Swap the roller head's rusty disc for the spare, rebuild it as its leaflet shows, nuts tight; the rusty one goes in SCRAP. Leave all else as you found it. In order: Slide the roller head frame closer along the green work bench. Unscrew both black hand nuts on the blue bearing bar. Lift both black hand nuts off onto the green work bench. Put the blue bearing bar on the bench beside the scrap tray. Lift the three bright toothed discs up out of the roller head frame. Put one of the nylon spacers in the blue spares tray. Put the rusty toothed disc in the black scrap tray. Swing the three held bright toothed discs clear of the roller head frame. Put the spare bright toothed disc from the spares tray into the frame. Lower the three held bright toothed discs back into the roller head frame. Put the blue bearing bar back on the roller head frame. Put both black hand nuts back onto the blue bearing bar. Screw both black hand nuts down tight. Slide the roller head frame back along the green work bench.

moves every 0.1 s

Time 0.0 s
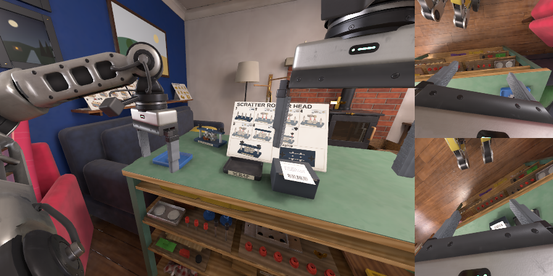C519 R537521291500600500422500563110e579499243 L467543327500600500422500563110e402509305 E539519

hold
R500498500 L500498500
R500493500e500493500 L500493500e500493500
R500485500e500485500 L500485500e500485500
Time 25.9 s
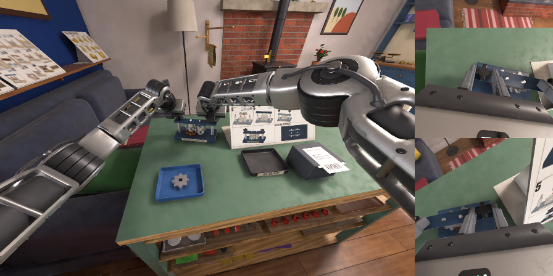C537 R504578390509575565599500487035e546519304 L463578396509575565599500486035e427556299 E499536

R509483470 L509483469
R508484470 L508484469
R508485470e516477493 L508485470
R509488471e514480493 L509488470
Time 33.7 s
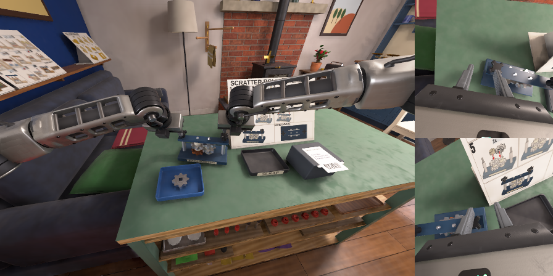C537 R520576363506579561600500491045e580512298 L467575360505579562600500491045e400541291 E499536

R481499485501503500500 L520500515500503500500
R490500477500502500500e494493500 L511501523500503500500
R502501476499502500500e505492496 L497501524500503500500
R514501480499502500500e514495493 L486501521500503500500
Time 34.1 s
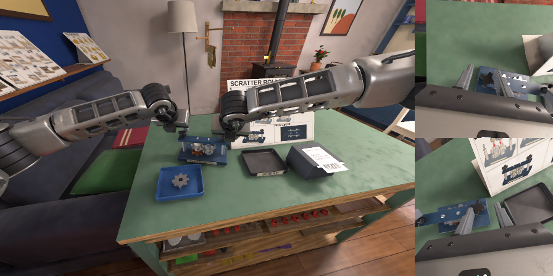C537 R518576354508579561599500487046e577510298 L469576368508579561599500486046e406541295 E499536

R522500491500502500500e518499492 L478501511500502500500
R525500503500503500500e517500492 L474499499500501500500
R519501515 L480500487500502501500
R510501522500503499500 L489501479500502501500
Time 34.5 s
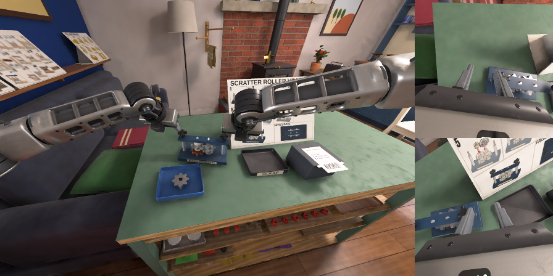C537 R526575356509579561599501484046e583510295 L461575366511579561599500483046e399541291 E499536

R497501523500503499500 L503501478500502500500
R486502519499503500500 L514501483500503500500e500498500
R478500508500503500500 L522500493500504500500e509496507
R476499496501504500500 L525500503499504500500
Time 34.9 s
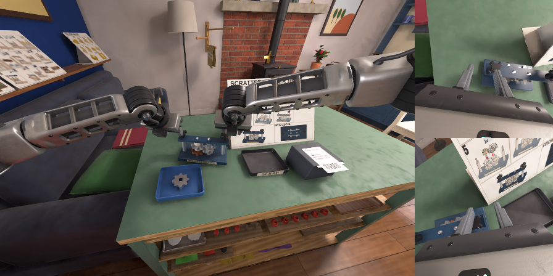C537 R520575362513579560598500479045e576511299 L467575361513578561598500479045e398541290 E499536

R481500484501504500500 L520500515499505500500
R490500477500504500500 L511501523500505500500
R501501475499504500500 L497502525500505500500
R513501479499505500500 L486501521500506500500
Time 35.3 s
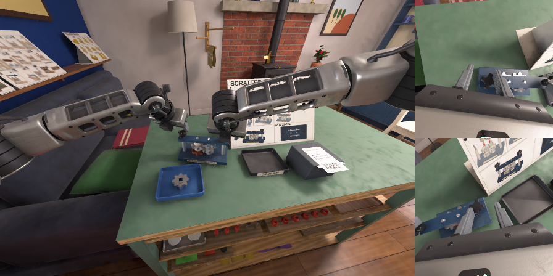C537 R517575353517579559596500472046e572510299 L470575369518579558596500471046e403541293 E499536

R522500490500507500500 L479500511500506500500
R525500501500508500500e512497495 L475499500501506500500
R519501513499508500500 L481500488501507500500
R510501521499509499500 L491501480500508501500
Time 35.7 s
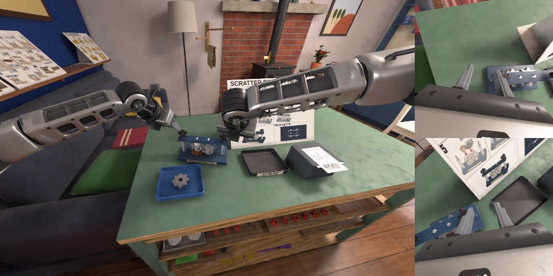C537 R525575355523579557592501462046e577509298 L462575368524578557592500461046e396541289 E499536

R497502522500510499500 L505502479499510501500
R486503517500511500500 L516501484499511500500
R477500505500512500500 L524500494500512500500
R474499494500512500500 L527500505500513500500
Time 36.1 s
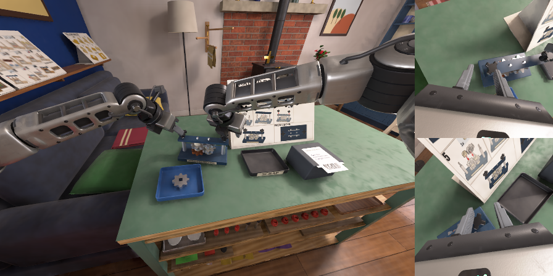C537 R519575359533579551584500446045e566511302 L469575363533579552584500446045e395542288 E499536

R480500483500513500500 L520501516499514500500
R489500476500514501500 L511501523499514501500
R493497480495509504500 L506497520496510504500
R495493490488503510500 L505493511490504510500
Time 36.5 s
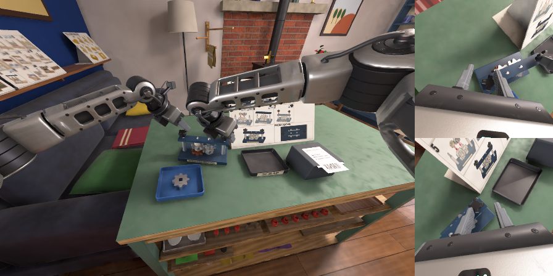C537 R515574351537583542574500433046e559511303 L474574370538583541574500433046e404541294 E499536

R496496506479501518500 L504495493481500518500
R495504517472500524500 L501503478473499525500
R498512516474500524500 L497511479473499524500
R501515509480500520500 L494515487479500520500
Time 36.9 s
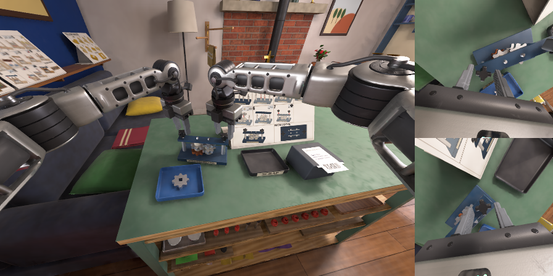C537 R513577356507600507574500433046e563519304 L473577363507600507574500433046e423532302 E499536

R501510503488500512500 L495510493488500512500
R500504500
hold
R500500500 L500500500500500500500
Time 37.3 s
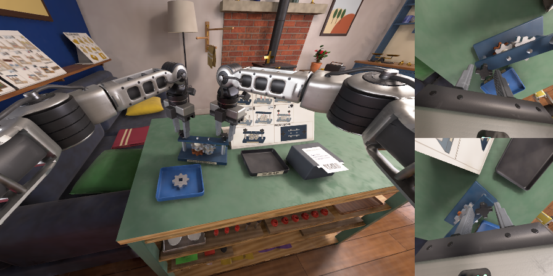C537 R513578357500600500574500433046e563523305 L473578362500600500574500433046e431531304 E499536

hold
hold
R500500500500500500495 L500500500500494500495
R500500500500500500478 L500500500500490500478
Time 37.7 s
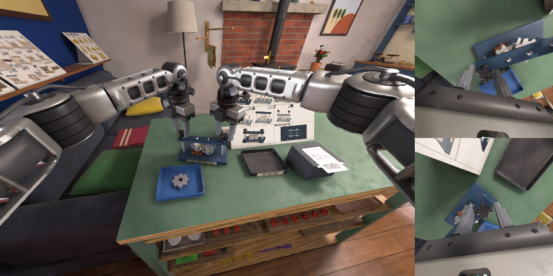C537 R514578357500600500574500433035e563523305 L473578362500600500578500437035e431531304 E499536

L500501500500493500500
hold
hold
R500500500500496500500 L500501500500496500500
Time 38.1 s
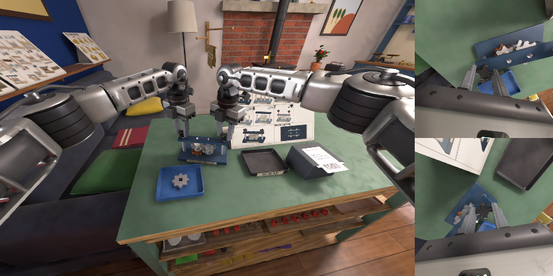C537 R514578357500600500575500433035e563523305 L473578362500600500581500441035e431531304 E499536

R500500500500475500500 L500501500500478500500
R500500500500453500500 L500500500500459500500
R500498500500444500500 L500499500500450500500
R500497500500446500500 L500497500500452500500
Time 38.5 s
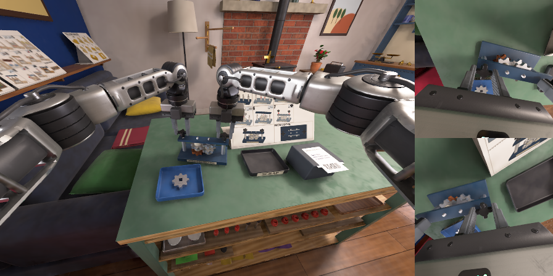C537 R513578357500600500600500495035e563524305 L473578362500600500600500497035e431531303 E499536

R500497500500466500500 L500497500500470500500
R500498500500488500500 L500498500500489500500
hold
hold
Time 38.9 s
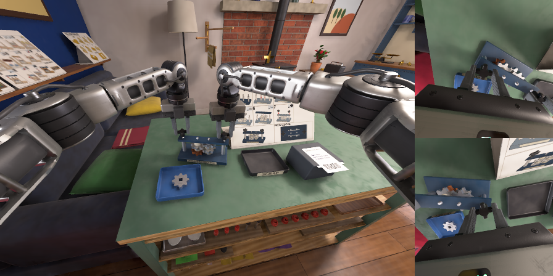C537 R514577357500600500599500516035e563524305 L473577362500600500599500516035e431531304 E499536

R500495500 L500495500
R500489498500497500500 L498490499500497500500
R498488488500483500500 L490489495500482500500
R497492477500467500500 L481491489500465500500
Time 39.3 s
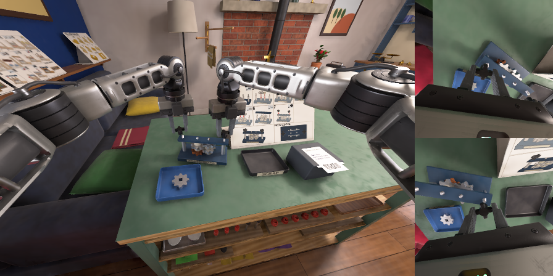C537 R513574353500600500594500533035e565522304 L470574360500600500594500534035e429529303 E499536

R497496470500457500500 L475495486500455500500
R497499467500453500500 L473499485500451500500
R496507466499453500500e516501496 L472505484499449500500
R496517468499455500500e513505497 L474511485499451500500
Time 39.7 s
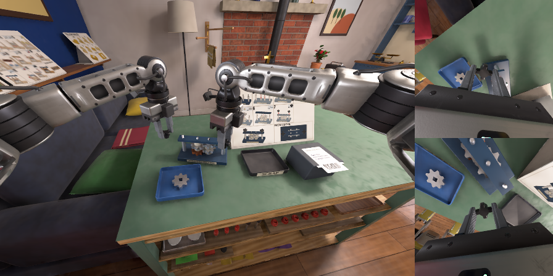C537 R511575339500600500551500586035e573522303 L458574354500600500546500589035e414530299 E499536

R497532476499466500500 L480528489500463500500
R499545484499477500500 L488544493500477500500
R499550489500483500500 L493552497499487500500e492521495
R499548491500487500500 L496551498500493500500e496518497
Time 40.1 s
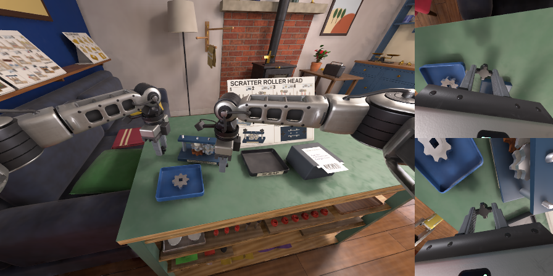C537 R511595332500600500518500598035e576530303 L453594351500600500516500599035e407539296 E499536

R499534494500492500500 L498537499500496500500e498516497
R500518497 L499521500e500509499
R500506500 L501507500e500504499
Le500500500
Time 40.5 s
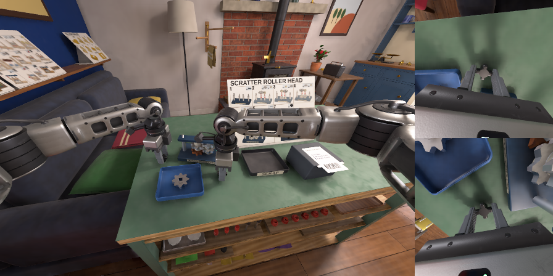C537 R511601331500600500513500599035e576535303 L453601351500600500513500599035e407543295 E499536

hold
hold
R500501500500500500515 L500501500500500500515
hold
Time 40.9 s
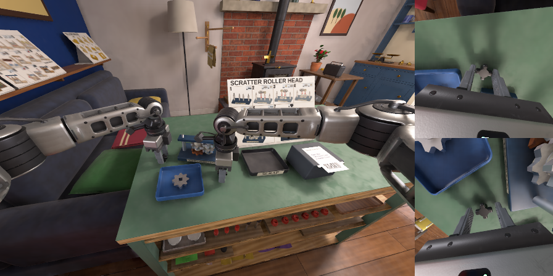C537 R511601331500600500513500599050e576534303 L453601351500600500513500599049e407542295 E499536

R500500500
hold
R500496500 L499497501
R499480502 L498483501
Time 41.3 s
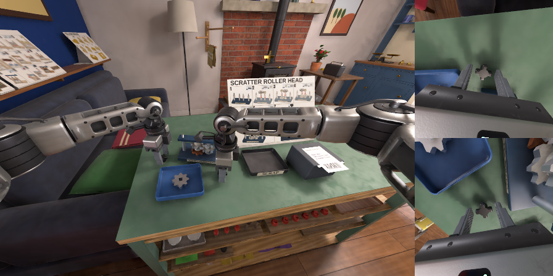C537 R511600331500600500513500599050e576534303 L452600351500600500513500599050e407542295 E499536

R498463504500500500497 L497468501500500500507
R495455508 L495461502
R491457514 L492461504500500500507
R486464522 L491462505
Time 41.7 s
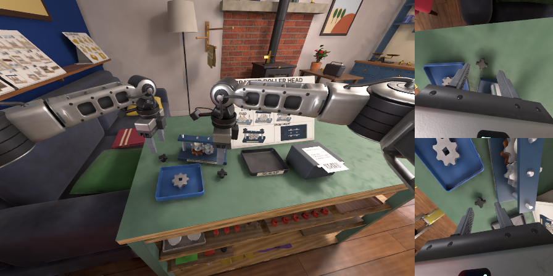C537 R508581336500600500513500599047e573526303 L450583352500600500513500599061e406535295 E499536

R482473529 L492465504
R479485534 L495479502
R477495538 L498493500
R478501536 L500500500
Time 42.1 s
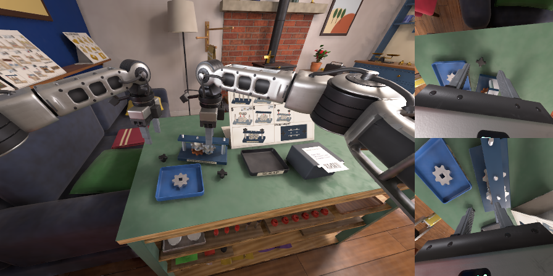C537 R498575351500600499513501599047e556524306 L448576353500600500513500599061e406531295 E499536

R480501533
R485501526
R492501513
hold
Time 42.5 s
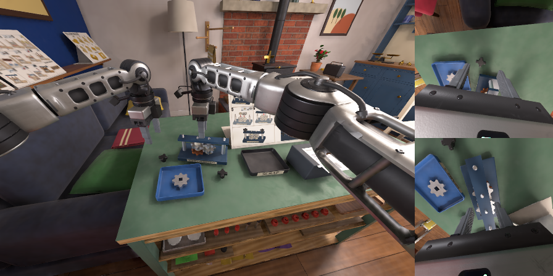C537 R493575359500600499513501599047e539525305 L448576353500600500513500599061e406531295 E499536

hold
hold
R500511501
R501521501
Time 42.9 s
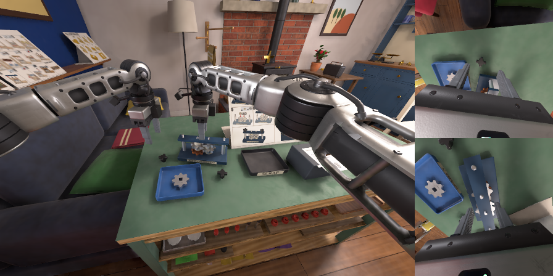C537 R493577360500600500513500599047e540526305 L448576353500600500513500599061e406531295 E499536

R501522500
R500516500
R500508500
hold
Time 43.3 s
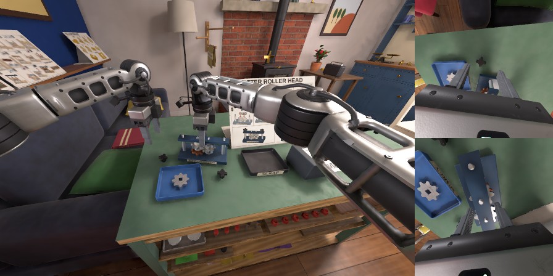C537 R493584360500600500513500599047e540530305 L448576353500600500513500599061e406531295 E499536

hold
R500500500500500500471
hold
hold
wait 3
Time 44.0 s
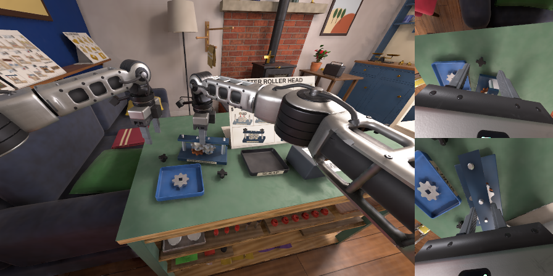C537 R493584360500600500513500599031e540530305 L448576353500600500513500599061e406531295 E499536

R500493500
R500487500
R500482501
R501480498
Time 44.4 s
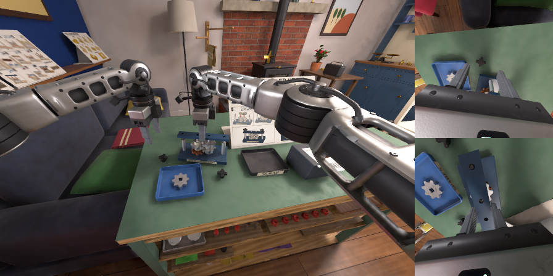C537 R493579360500600500513500599031e540528305 L448576353500600500513500599061e406531295 E499536

R510485488500498500500
R519491477500496500500
R524494470500495501500 L506499500
R528496463500494501500 L524500503
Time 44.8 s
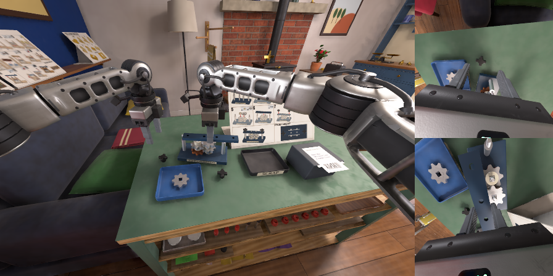C537 R502576349500600501507499600031e556524306 L450576353500600500513500599061e407530295 E499536

R533498457499493500500 L543500506
R536499455499493500500e554495487 L551500508
R535499455499493500500e549495484 L551499508
R533502456499493500500 L551500507
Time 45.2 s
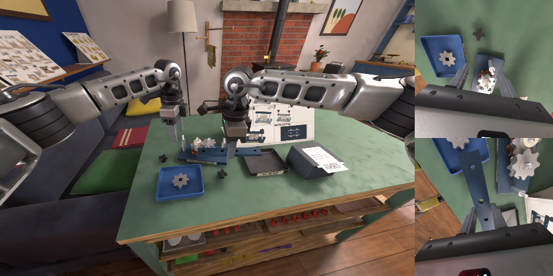C537 R517576330500600501496499600031e580523300 L472576357500600500513500599061e423530302 E499536

R531509459499493500500 L551500507
R524526470499495500500 L551500507
R515543481499497499500 L546500506
R509552488500498499500 L526501504
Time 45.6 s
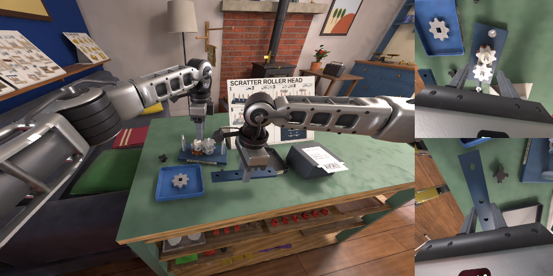C537 R526590319500600500489500599031e593529294 L493576359500600499513501599061e445529304 E499536

R505549492500498500500 L507500502
R502534495
R501518498
R501507499
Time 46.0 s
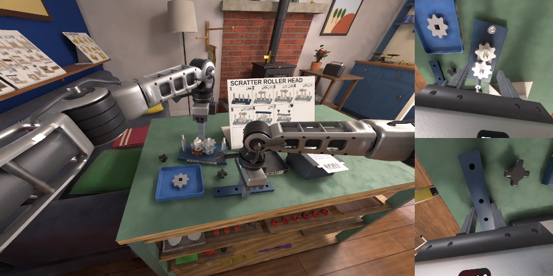C537 R527604317500600500488500599031e594536294 L493576360500600500513500599061e448529304 E499536

hold
hold
R500500500500500500514
R500501500
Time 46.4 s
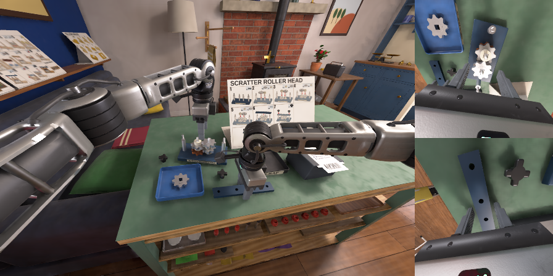C537 R527604317500600500488500599045e594537294 L493576360500600500513500599061e448529304 E499536

hold
R500489499 L500509500
R500472499e502483499 L501523500e499505501
R500460501 L500531500e497517501
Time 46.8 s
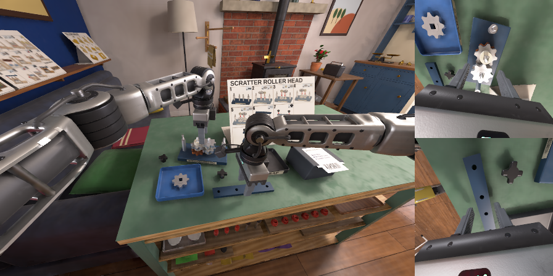C537 R527596317500600500488500599045e594534294 L493583360500600500513500599061e448530304 E499536

R500457501 L500531500
R500458500 L500530500
R500458500 L500526500
R500469500 L500517500
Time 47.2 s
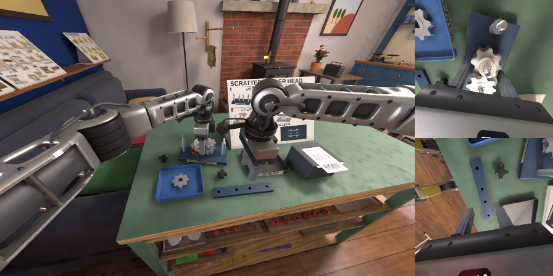C537 R527578317500600501488499599045e595525293 L493595360500600500513500599061e447538304 E499536

R499486500 L500507500
R500498500
L500500500500500500470
hold
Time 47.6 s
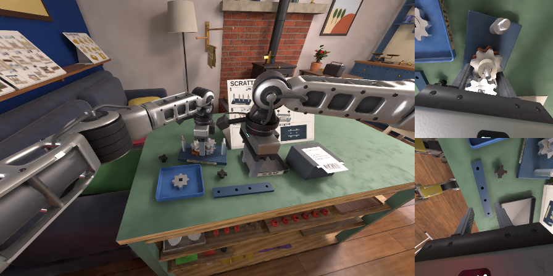C537 R527576317500600500488500599045e595524293 L493596360500600500513500599044e447539304 E499536

hold
hold
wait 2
L500491500
L500483500
